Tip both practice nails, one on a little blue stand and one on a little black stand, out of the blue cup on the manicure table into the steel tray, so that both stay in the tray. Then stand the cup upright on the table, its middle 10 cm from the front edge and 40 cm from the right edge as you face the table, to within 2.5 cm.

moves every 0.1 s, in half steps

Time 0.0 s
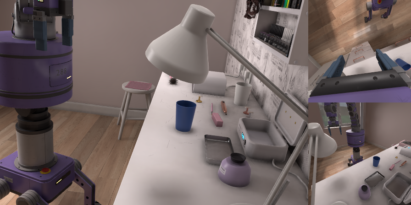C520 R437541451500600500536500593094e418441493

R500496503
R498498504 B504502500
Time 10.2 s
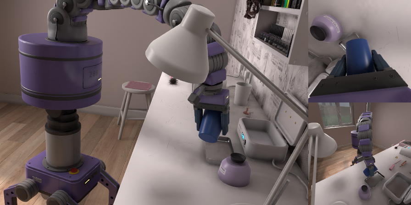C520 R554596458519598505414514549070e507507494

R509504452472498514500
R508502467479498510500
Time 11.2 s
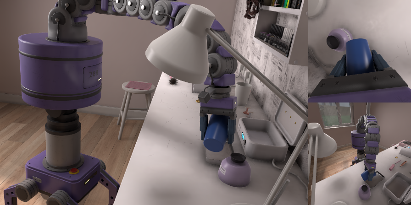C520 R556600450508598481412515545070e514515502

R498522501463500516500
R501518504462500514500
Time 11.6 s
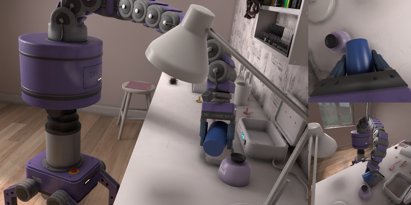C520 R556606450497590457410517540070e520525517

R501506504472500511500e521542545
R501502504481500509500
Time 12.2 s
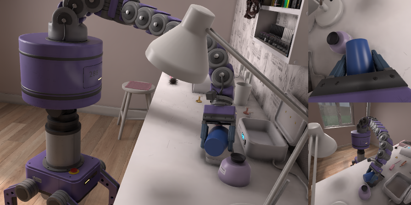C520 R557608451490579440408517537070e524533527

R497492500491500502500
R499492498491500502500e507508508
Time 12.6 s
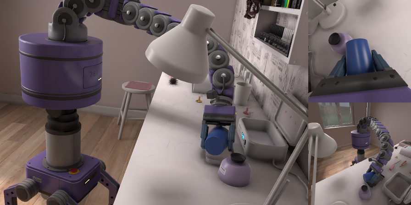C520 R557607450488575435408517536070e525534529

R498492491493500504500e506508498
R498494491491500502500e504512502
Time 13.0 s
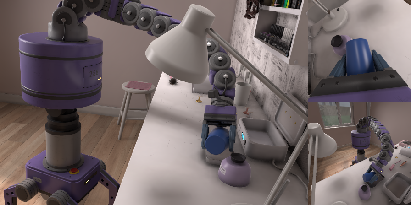C520 R557606448487571430408517535070e526535529

R499492490491500502500e504512499
R496492490491500502500e503514500
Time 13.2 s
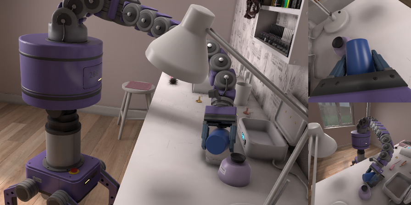C520 R557605447486568428408517534070e526536529

R498490491490500501500e503512503
R498492491490500501500e504514499
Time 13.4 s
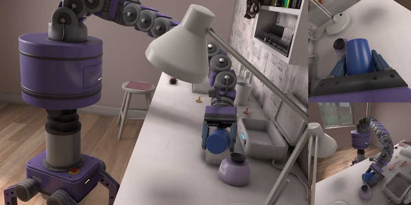C520 R556605446486566426407518534070e526537530

R499492490490498501500e503516500
R499492490490498501500e501514502
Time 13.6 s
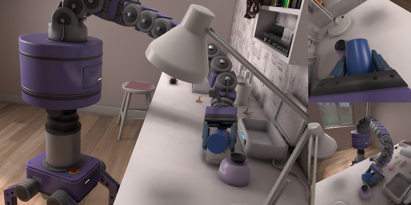C520 R557604445486563424407518532070e527537530

R498490494489498502500e502518506
R500490497486498502500e502524514
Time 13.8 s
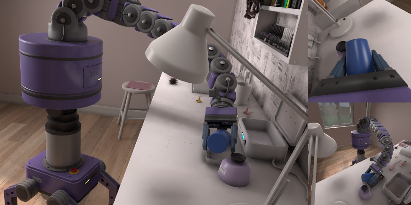C520 R557604444486560421407519531070e527538531

R501490502483498502500e504530517
R502490506480498501500e504528523
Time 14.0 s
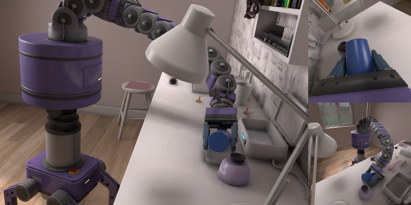C520 R557603444486555417406520529070e527541533

R500490506483498502500e503524519
R500492506489498502500e502522514
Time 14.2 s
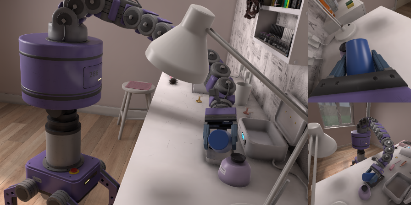C520 R558602445486549414406522527070e527543535

R497494503493500501500e502514506
R497496500497500500500
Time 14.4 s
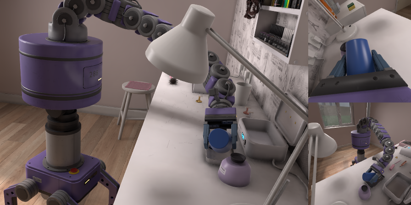C520 R558602446486546412406522526070e527544536

hold
hold
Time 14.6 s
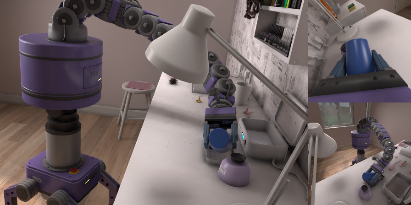C520 R558602445487546412406522526070e527544536

hold
hold
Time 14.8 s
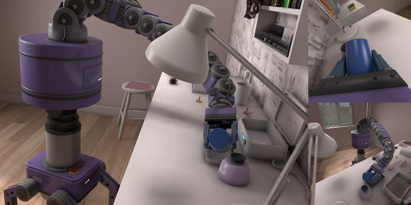C520 R558602445487546412406522526070e527544536

R496498498
hold
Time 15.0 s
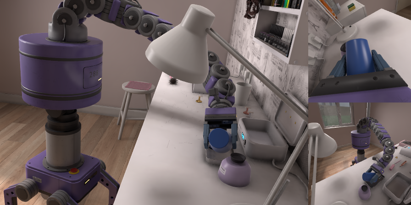C520 R558602445487546412406522526070e527544536

hold
hold
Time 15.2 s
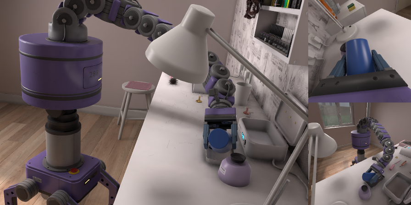C520 R557602445487546412406522526070e527544536

R496488498503500497500
R493482501509502495500e502454485
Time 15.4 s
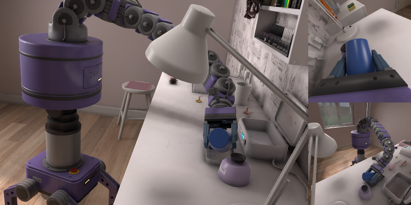C520 R557601445487548413406523526070e527543536

R489482502519504489500
R489484502527504482500
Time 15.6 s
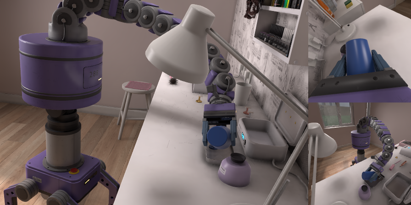C520 R556599446488555417408525530070e527535533

R486488505531504478500
R484490506534504478500
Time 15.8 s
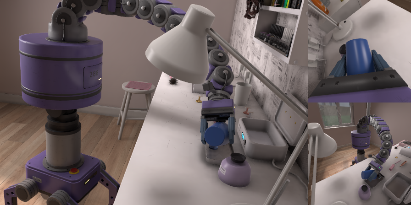C520 R555599446492565424411529534070e525526529

R482492507534504478500
R477494507534504478500
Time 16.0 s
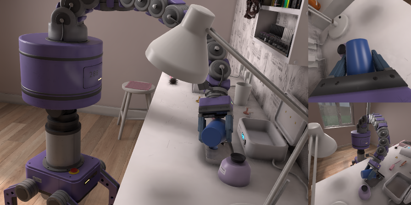C520 R553598447496574433413531539070e522517523

R475496508536504477500
R474496507536504477500
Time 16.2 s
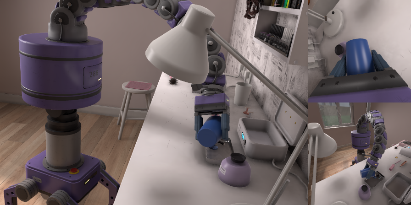C520 R551598448502582442417533544070e517510517

R471496509534504478500
R471494509533504477500
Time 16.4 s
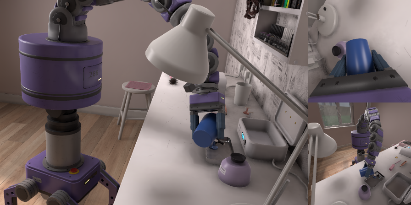C520 R548598449508588453420534550070e511503510

R467498510534504478500
R467498510536504477500
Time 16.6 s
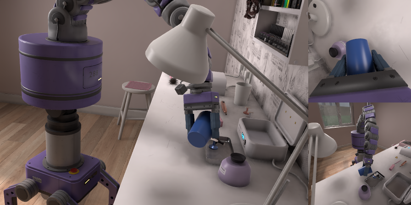C520 R545598450514592463424534555070e505499503

R465498512536504477500
R464498510534504478500
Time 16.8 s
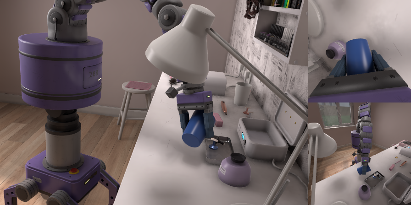C520 R541598452522594475427533561070e498496496

R467498510533504477500
R468498512533504477500
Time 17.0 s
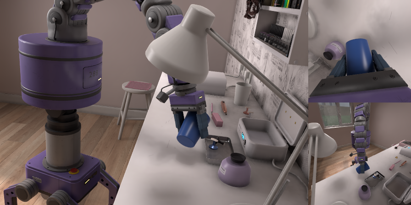C520 R538599453529595486431531566070e491495491

R467500510534504478500
R469500511534504478500
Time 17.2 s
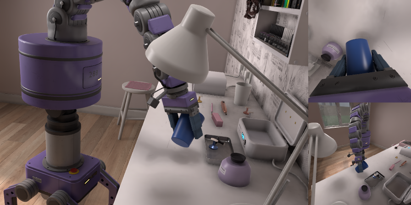C520 R535599454537593498435528571070e484497486

R472500511531504478500
R471502515531502478500
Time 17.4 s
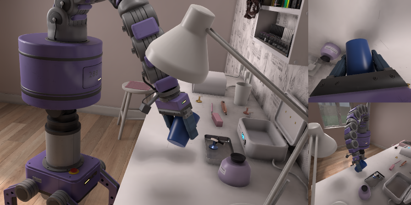C520 R532599455545589508438525575070e478499483

R473502515534502478500
R475502511534504478500
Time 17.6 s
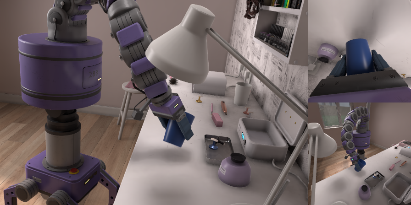C520 R529600456552584518441520578070e473503480

R478502511534504478500e467546462
R481502511533504477500
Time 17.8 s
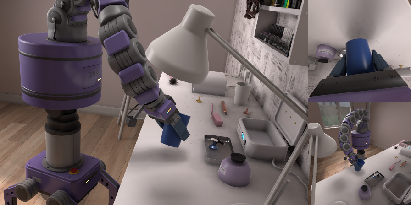C520 R527600457559576527443515581070e470508476

R482504510531504478500
R487504509531504478500
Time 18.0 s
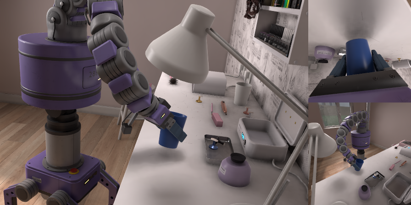C520 R526600458565568534446510583070e467514474

R485510510534504478500
R487512509533504480500
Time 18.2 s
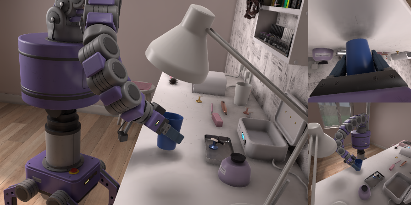C520 R524602458571558541447504585070e464521471

R490520506521502487500
R492528507510500494500
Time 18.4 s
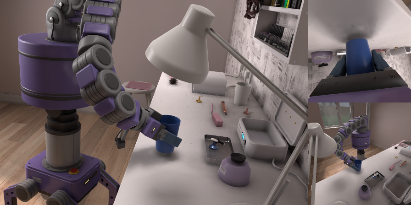C520 R524604459573552545448500585070e463528469

R495522504
R495510504
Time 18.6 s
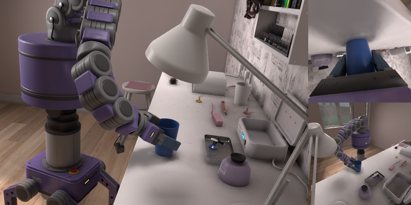C520 R523607459573551545448500585070e463532468

R498502504
hold
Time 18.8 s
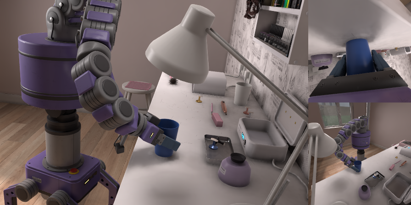C520 R523607459573551545448500585070e463532468

hold
R498498501500500500524
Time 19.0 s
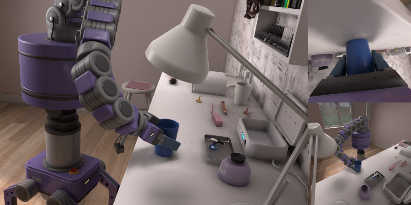C520 R523607459573551545448500585070e463532468

hold
hold
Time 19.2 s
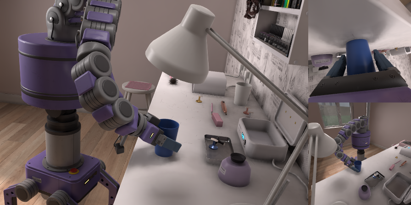C520 R523607459573551545448500585086e463532468

R500496503
hold
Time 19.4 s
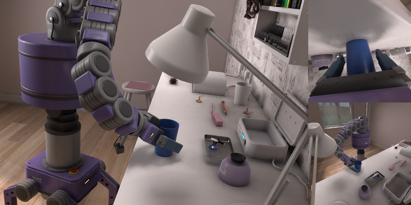C520 R523607459573551545448500585094e463532468

hold
R493492498
R482486492
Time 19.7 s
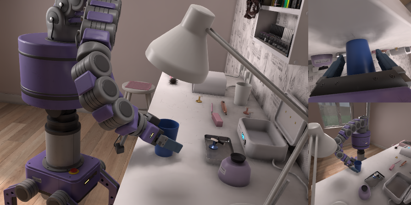C520 R523607459573551545448500585094e462532468

R466470482
R447452472
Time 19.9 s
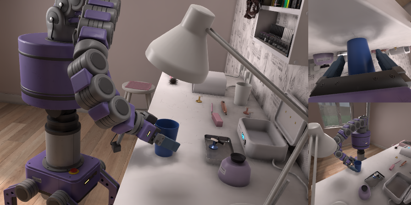C520 R520604457573551545448500585094e460530468

R437436464
R439424466e444440469
